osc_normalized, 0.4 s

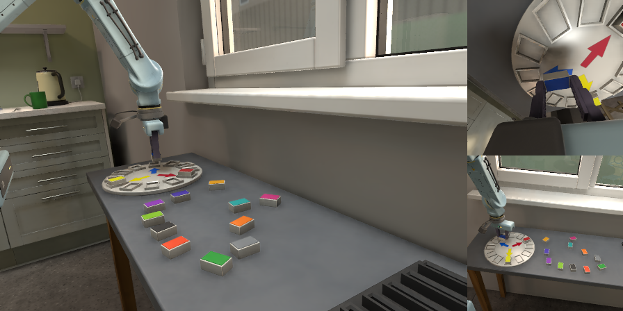R 536 -67 62, -1 0 -100, -18 -98 0, 35. Camera 299 -921 245, 48 85 -24, 86 -51 -7

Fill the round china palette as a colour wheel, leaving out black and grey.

[0.039, 0.249, -0.035, -0.005, 0.001, -0.173, 0.13]
